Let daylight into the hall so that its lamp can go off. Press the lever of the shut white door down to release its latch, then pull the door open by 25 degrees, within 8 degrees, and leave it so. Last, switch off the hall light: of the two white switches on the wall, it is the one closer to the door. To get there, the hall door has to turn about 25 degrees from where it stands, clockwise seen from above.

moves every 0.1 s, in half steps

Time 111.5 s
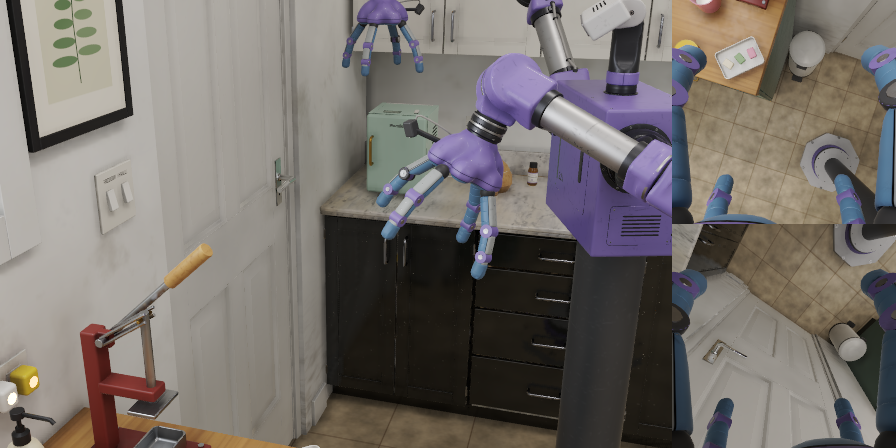C520 R530581788500600500455500411196t500390679i609500679m500609679r391500679 L537615551457590500436469570195t500610679i610500679m500390679r390500679

Rt500501500i499500500m500499500r501500500
R494504502499498502500t500512500i488500500m500488500r512500500
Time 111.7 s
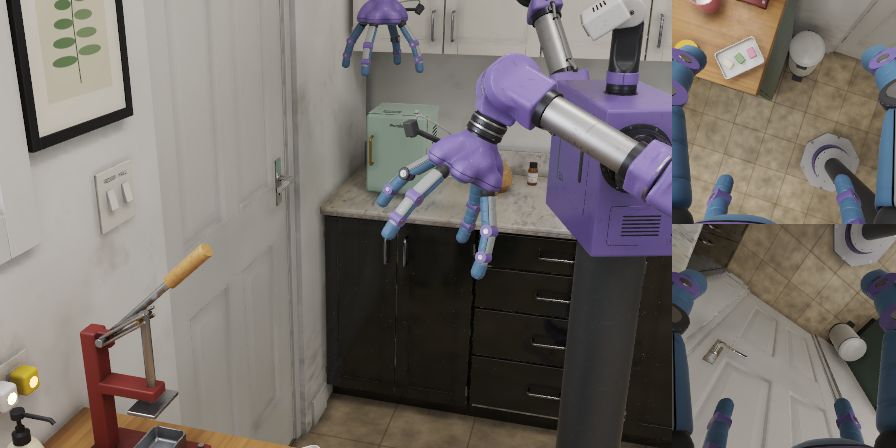C520 R530581788500600500455500410196t500391679i609500679m500609679r391500679 L537615551457590500436469570195t500610679i610500679m500390679r390500679

R485512504495494506500
R469524507491488511500t500510500i489500500m500489500r511500500
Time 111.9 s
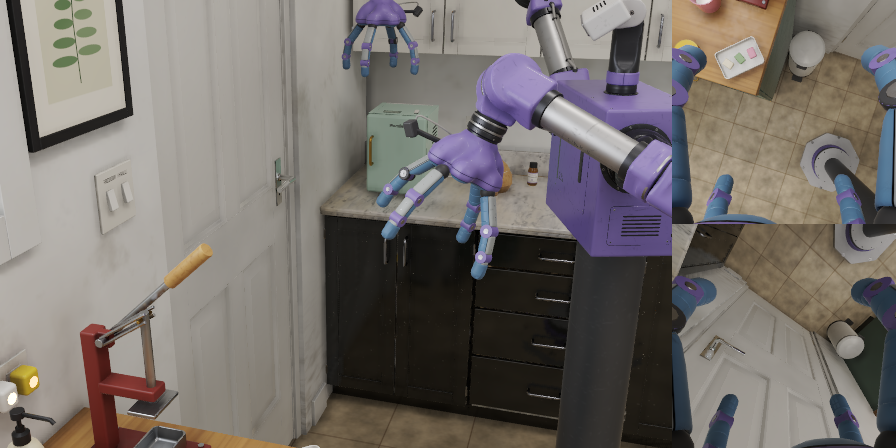C520 R527583789497600497458497409177t500402679i598500679m500598679r402500679 L537615551457590500436469570195t500610679i610500679m500390679r390500679

R451534512488484518500t500506499i490500499m500490499r510500499
R437546514484478523500t500505500i489500500m500489500r511500500
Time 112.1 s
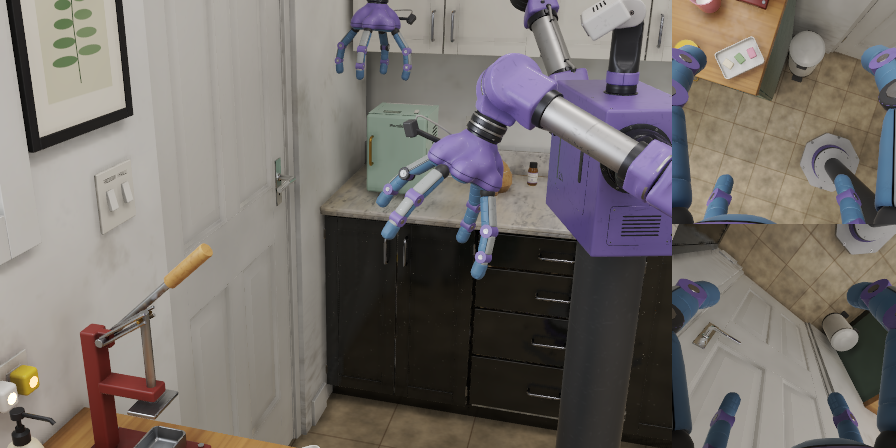C520 R521587790491599492465490407168t500405679i592500679m500592679r408500679 L537615551457590500436469570195t500610679i610500679m500390679r390500679

R425554515482474530500t500505500i489500500m500489500r511500500
R420562517483474534500t500507500i488500500m500488500r512500500
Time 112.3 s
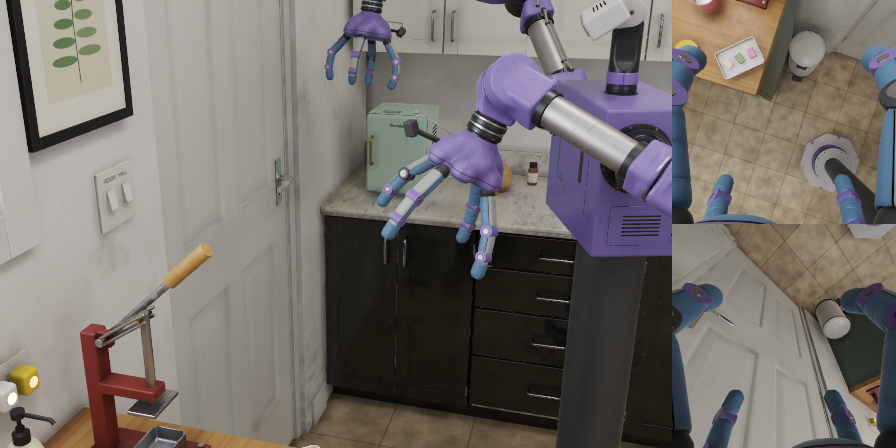C520 R513593791482597484476480405159t500408679i586500679m500586679r414500679 L537615551457590500436469570195t500610679i610500679m500390679r390500679

R420562517483476536500t500508500i489500500m500489500r511500500
R423564514482476538500t500509500i489500500m500489500r511500500
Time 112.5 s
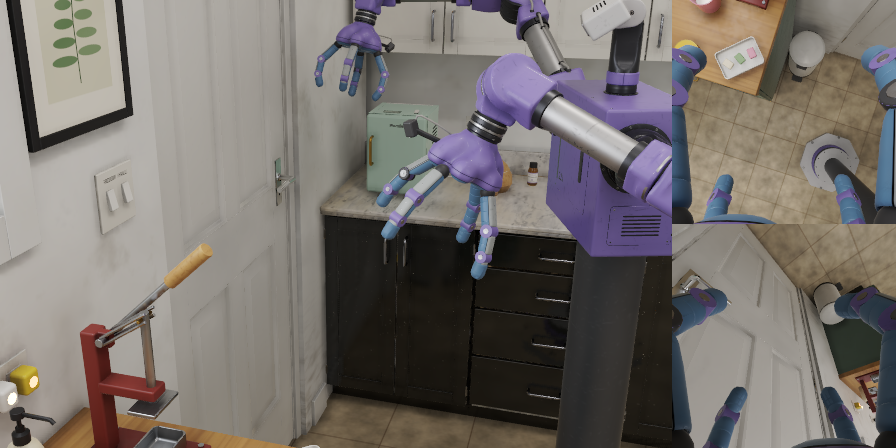C520 R504599792472593476488471405146t500414679i579500679m500579679r421500679 L537615551457590500436469570195t500610679i610500679m500390679r390500679

R425568513482478540500t500509500i488500500m500488500r512500500
R427570515485482542500t500509500i488500500m500488500r512500500
